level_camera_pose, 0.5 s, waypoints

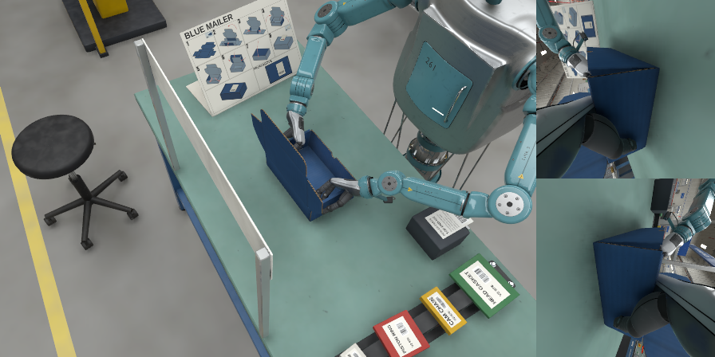R 38 1097 845, -69 62 -37, 50 4 -86, 4, tips 15 37 124, 22 55 125, 4 55 125. L 167 1097 639, -63 62 -47, 57 -4 -82, 4, tips 13 -37 124, 16 -55 126, 5 -56 125. Base. Camera 1135, 0 83 56, 100 0 0
R509774461431562463550504414004t500500500i500500500m500500500 L542774410437562453557496418004t500500500i500500500m500500500 B500500500

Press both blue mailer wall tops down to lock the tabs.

R509776461430560462550504413000t502523491i499488495m501489494 L542776410436560453557496418000t505476490i503518493m500506497
